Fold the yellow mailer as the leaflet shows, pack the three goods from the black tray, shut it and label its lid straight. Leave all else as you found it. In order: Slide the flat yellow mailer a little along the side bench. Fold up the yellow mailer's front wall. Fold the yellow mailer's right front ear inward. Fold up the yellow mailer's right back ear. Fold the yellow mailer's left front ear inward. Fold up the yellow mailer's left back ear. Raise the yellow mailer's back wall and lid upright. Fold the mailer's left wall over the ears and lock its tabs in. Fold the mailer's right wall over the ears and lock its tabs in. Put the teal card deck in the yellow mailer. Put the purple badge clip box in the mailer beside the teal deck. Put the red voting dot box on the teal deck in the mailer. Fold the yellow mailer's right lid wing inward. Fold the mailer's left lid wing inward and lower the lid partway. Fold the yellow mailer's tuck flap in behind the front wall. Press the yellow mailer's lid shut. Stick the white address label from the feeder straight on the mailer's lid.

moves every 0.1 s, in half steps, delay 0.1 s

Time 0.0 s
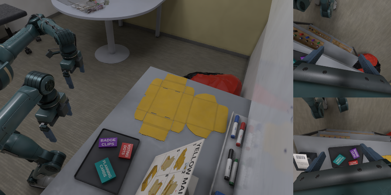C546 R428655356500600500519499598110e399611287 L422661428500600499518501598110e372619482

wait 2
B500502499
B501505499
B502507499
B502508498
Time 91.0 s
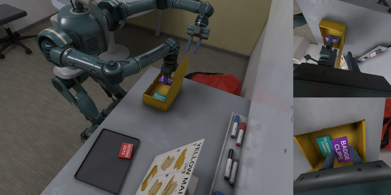C546 R534681451499600500546500589044e470635413 L564648473471579446588500453032e528613556

hold
hold
R501544498
R502584497
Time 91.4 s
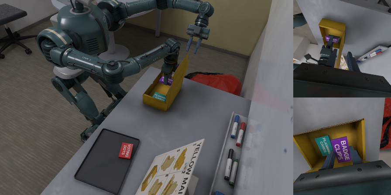C546 R534682450500600500546500589044e470637413 L564647473471579446588500453032e528613556

R502582497
R501554498
R500532500
R500520500500500500513
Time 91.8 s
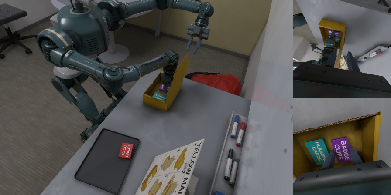C546 R535697450500600500546500589044e469644414 L564648473471579446588500453032e528613556

hold
R500504500
hold
hold
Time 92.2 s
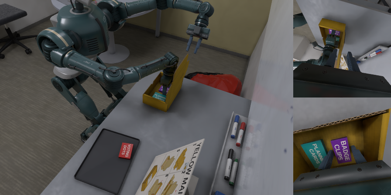C546 R535699450500600500546500589057e469645414 L564648473471579446588500453032e528613556

hold
R500466500e502474494
R498430499e503460492
R495410494e498454486
R488414483500500500539
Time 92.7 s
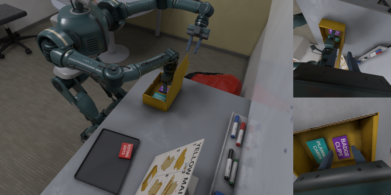C546 R534689450500600500545500589057e470638412 L564647473471579446588500453032e528613556

R474442455500498500500
R460470427500494500500
R456486413500492500500
R454492415500492500500
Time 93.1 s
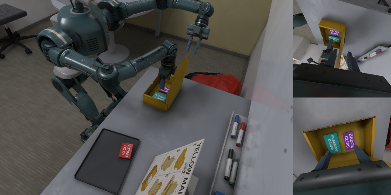C546 R528678438501600500543500590081e462635399 L564648473471579446588500453032e528613556

R454494415499492502500
R454496415499492502500
R454496415500490500500e443494443
R454498415502490501500
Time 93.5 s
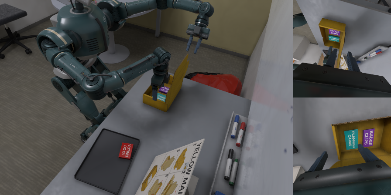C546 R518676419501600500537500593096e450635385 L564648473471579446588500453032e528613556

R454500415499492502500
R456502413499492502500
R456502413500492500500
R456504416500492500500
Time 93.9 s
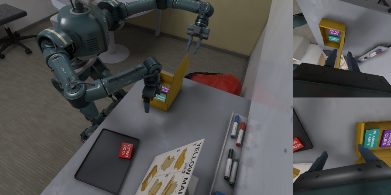C546 R508676400500600500530500595096e436636375 L564648473471579446588500453032e528613556

R454506415499492502500
R454510415499492502500e443498476
R456512416500492500500e443496479
R456516416500492500500e448496483
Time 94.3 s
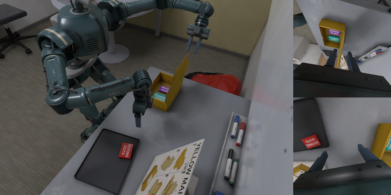C546 R498678381500600500524500597096e423635370 L564647473471579446588500453032e528613556

R456520416500492500500
R458522417500492500500
R458530417500492500500
R460534427499494502500
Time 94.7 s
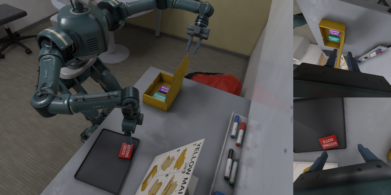C546 R488683362500600501518499598096e412637367 L564648473471579446588500453032e528613556

R477524457497496500500
R494508485
R498500499500500500500
hold
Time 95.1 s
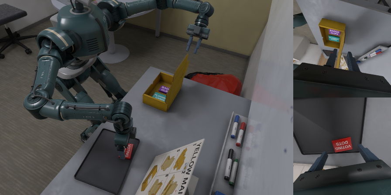C546 R484687354500600500515500599096e410637367 L564648473471579446588500453032e528613556

hold
R500528500
R499552502500502500500
R499552502
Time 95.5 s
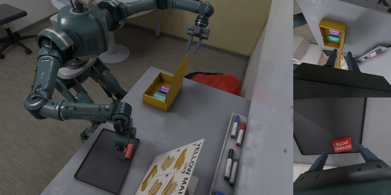C546 R483691354500600500516500599096e410639367 L564648473471579446588500453032e528613556

R500534500
R500522500
R500514500
R500506500
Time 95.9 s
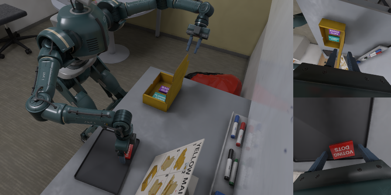C546 R483698354500600500516500599096e410641367 L564648473471579446588500453032e528613556

hold
R500500500500500500471
hold
hold
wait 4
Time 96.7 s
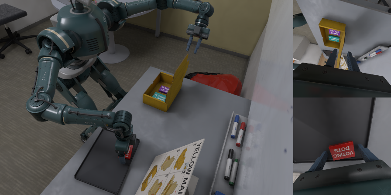C546 R483698354500600500516500599086e410642367 L564648473471579446588500453032e528613556

hold
hold
hold
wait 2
R500474500
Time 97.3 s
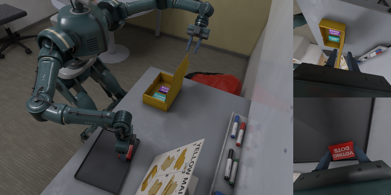C546 R483698354500600500516500599069e410642367 L564648473471579446588500453032e528613556

R502448504
R517436531500504500500
R533436558500508500500e529476502
R542444577500510500500
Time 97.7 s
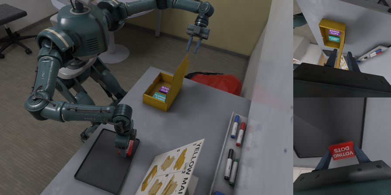C546 R486687359500600500518500598069e413637367 L564647473471579446588500453032e528613556

R546458585500510500500
R548470589500510500500
R551476592500510500500
R551482592500510500500
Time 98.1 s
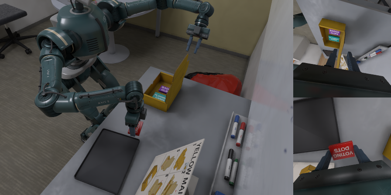C546 R496679378500600500526500597069e424636370 L564648473471579446588500453032e528613556

R549488590502510501500e562492525
R550492593502510501500
R551496594500510500500
R551500592501510498500
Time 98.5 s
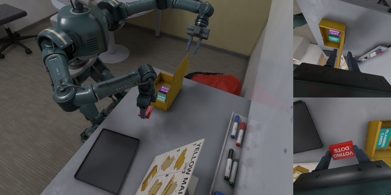C546 R507676398499600500534500594069e439635377 L564648473471579446588500453032e528613556

R551504592501510498500
R549508590500510500500
R550512593500510500500
R551518592501510498500e558502559
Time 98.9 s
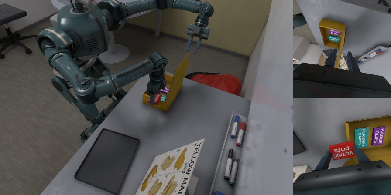C546 R519677419500600500541500591069e454636389 L564648473471579446588500453032e528613556

R545520582501508498500e549502558
R527512551500506500500e529502537
hold
hold
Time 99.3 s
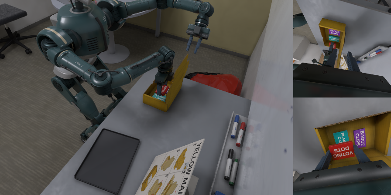C546 R526681434499600500546500589069e461636398 L564648473471579446588500453032e528613556

R500498497
hold
hold
R500532500
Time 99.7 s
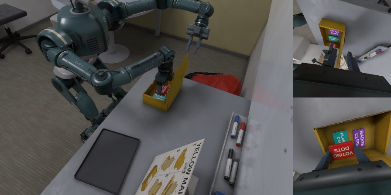C546 R526681433500600500546500589069e461636398 L564648473471579446588500453032e528613556

R498562499500498500500
R498564499
R500550500
R499534502
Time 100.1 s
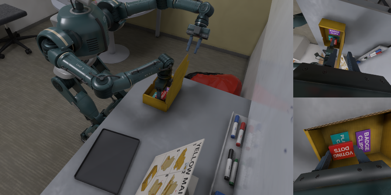C546 R526693433500600500545500589069e460643398 L564648473471579446588500453032e528613556

R499520502500500500513
R500508500
hold
hold
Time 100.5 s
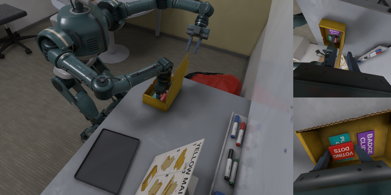C546 R526696433499600500545500589082e460644398 L564648473471579446588500453032e528613556

hold
hold
R500464500
R500432500
R500422500e505456496
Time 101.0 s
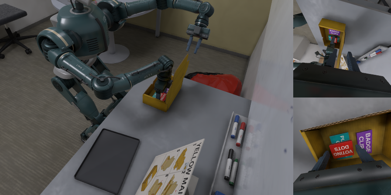C546 R526688433500600500545500589082e461641398 L564648473471579446588500453032e528613556

R496434499501498498460 L498502493
R488448493502486494460 L486516466500498500500
R481460488504474488460 L475534438
R479468484504468485460 L473548439500498500500
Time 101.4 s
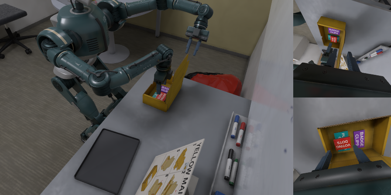C546 R524676432505600502536497593059e458635393 L561651466472579445589500454032e529614552

R481468483505466484466 L477556455
R483466482507468485500 L484550468
R486466479505468486500 L487542475500500500468e503512487
R489466479504468485500 L491524486e502504491
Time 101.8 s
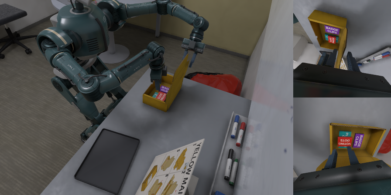C546 R520669428515598508510490599025e450635385 L557662457472579445589500455028e530618548

R490466480504468485500 L496506495
R491466478505468486500 L500500500
R494468475505468486500
R497468475505468484500
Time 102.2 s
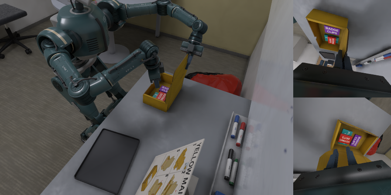C546 R518661423523596517484487598025e443634380 L556663457472579445589500455003e530619548

R498468473505468484500
R501468473505468486500
R505468471504468485500
R510470470504468485500
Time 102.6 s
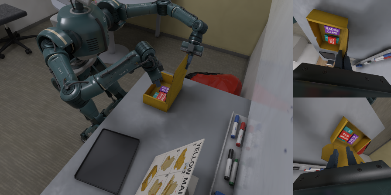C546 R518654417529592527459487590025e438634377 L557663457472579445589500455002e530619548

R513474470504468485500e489494494
R516476469504468485500
R521478469505468484500
R527486471507466485500
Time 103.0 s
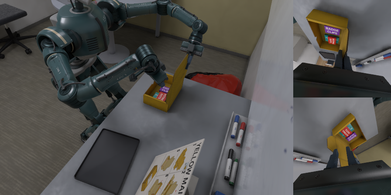C546 R522648410532587538437490577025e438633376 L557663457472579445589500455002e530618548

R531490473504466485500
R534494476504468485500
R538498476504468485500
R541504479504468485500
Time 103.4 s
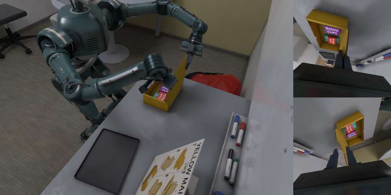C546 R529647404529582549418495558025e444633381 L557663457472579445589500455002e530618548

R539508482504470485500
R523506490503482490500
hold
R500500500498500499500
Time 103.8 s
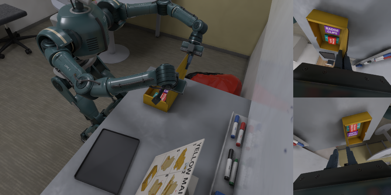C546 R534648402528578556411500545025e450631385 L557663457472579446589500455002e530618548

hold
hold
hold
R510516487
R519538479
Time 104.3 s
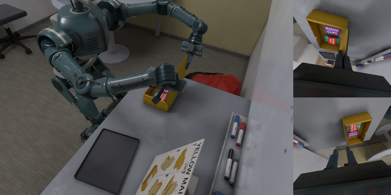C546 R535648402528579555411500545025e451631386 L557663457472579445589500455002e530618548

R513562483
R496570492500502500525
R476548509
R465520526500500500500e456530469
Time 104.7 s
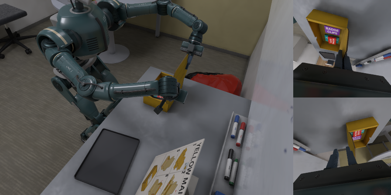C546 R536661399528579555411500546032e448639384 L557663457472579445589500455002e530618548

R475502536
R488502541
R501500548
R508500552
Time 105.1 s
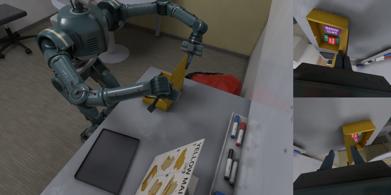C546 R531663406528579554411500546050e444642381 L557663457472579446589500454002e530619548

R514498554
R518496549501500498460
R517496533501500498460
R516498515500500500460
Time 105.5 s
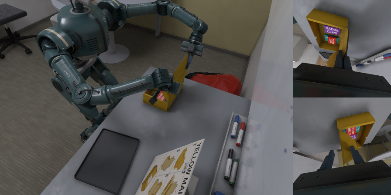C546 R533662416528579555411500545042e447642384 L557663457472579446589500455002e530619548

R513498503500502500463
R513498500
hold
hold
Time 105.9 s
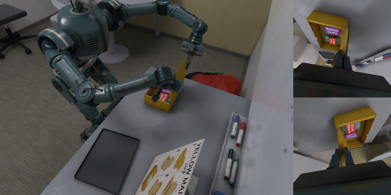C546 R536662417528579555411500546007e449642385 L557663457472579445589500455002e530619548

hold
hold
L502496501499500502524
L506486505499498502500
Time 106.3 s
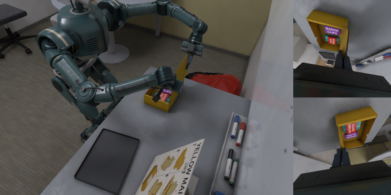C546 R536662417527579555411500545004e449642385 L557663457472579445589499454003e530619548

L516464522
L526446538
L541444539
L549452532e498478483
